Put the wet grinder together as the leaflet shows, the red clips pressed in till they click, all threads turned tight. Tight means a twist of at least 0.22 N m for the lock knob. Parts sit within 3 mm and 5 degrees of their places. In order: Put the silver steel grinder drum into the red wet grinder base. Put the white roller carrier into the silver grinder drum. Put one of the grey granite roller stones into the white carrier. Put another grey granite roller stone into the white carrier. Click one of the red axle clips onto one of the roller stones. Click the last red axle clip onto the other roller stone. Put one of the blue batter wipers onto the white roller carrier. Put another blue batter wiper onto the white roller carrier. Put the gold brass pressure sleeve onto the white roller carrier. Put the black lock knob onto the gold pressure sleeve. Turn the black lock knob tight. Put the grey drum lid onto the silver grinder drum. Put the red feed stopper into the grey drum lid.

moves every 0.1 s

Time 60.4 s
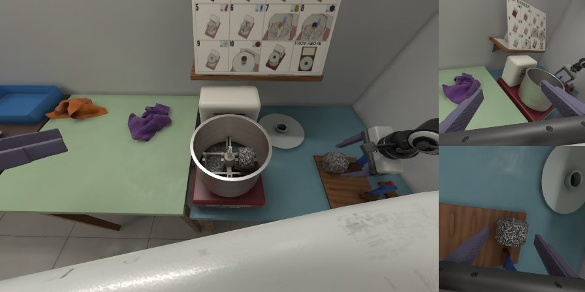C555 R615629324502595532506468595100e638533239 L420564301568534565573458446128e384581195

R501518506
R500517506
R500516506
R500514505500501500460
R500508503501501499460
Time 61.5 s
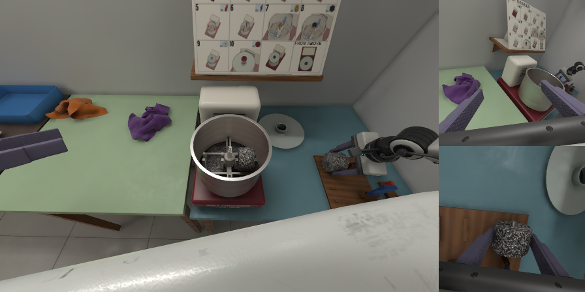C555 R615639328502594533507467594079e638535247 L420564301568534565573458446128e384581195

R499482500
R492469502500500500500
R485459501e502500489
R471455502499499500500e500503496
R459454501499499500500
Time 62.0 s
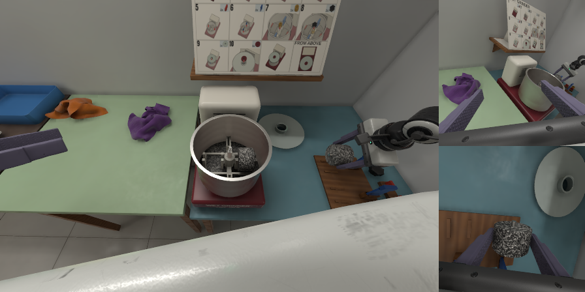C555 R610625328502595531507469595079e638534243 L420564301568534565573458446128e384581195

R450456501498499500500
R446459500498500500500
R444461500498500501500
R444462500497499501500
R445462500497499501500
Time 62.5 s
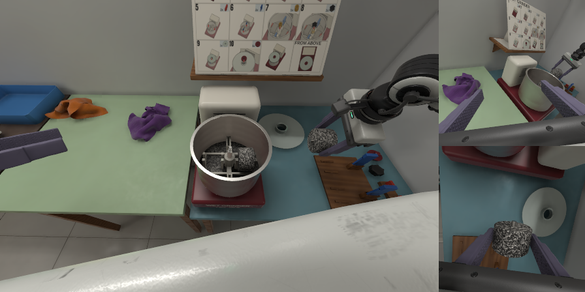C555 R580601328502597525505474597079e635534261 L420564301568534565573458446128e384581195

R445461501497499501500e478489553
R445461500e472484554
R445461500498500500500e469481552
R445462499497499500500e462479550
R445462500497499501500e458476544
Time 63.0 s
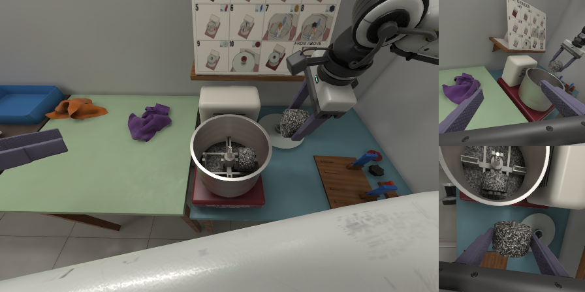C555 R550581327501598520504480598079e619526290 L420564301568534565573458446128e384581195

R445463500497499501500e456476538
R444465499498499501500e451477534
R441474496497499501500e447480530
R438486493495499501500e444484526
R438502491494499500500e443492522
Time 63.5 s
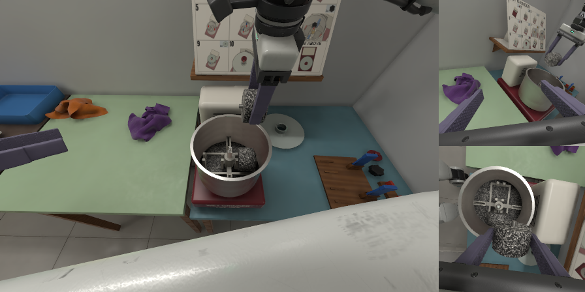C555 R518566326500599512503488599079e590515309 L420564301568534565573458446128e384581195

R441517489494499501500e447503518
R453534487494499501500e460515514
R468548488495499501500e475522510
R483555489497499501500
R494553491498499501500
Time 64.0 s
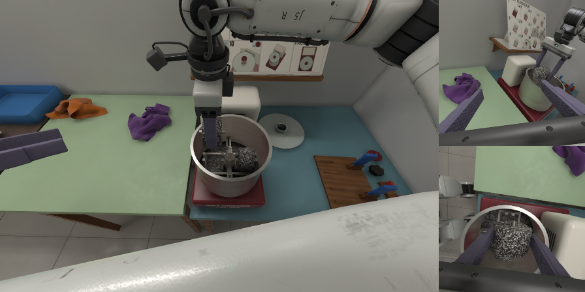C555 R495586320500600502502498600079e570522316 L420564301568534565573458446128e384581195

R500540494
R501525497499500500500
R500510499
R500502499
hold
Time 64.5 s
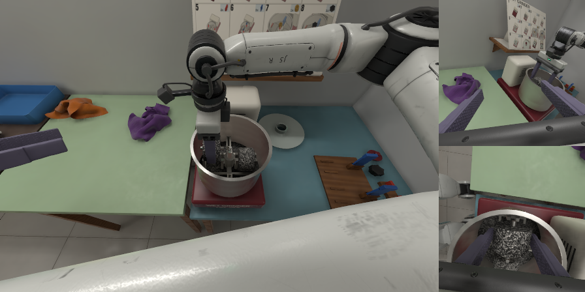C555 R495599318500600500502500600079e570529317 L420564301568534565573458446128e384581195

hold
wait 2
R501501500
R501506500
R501510499
R500511499
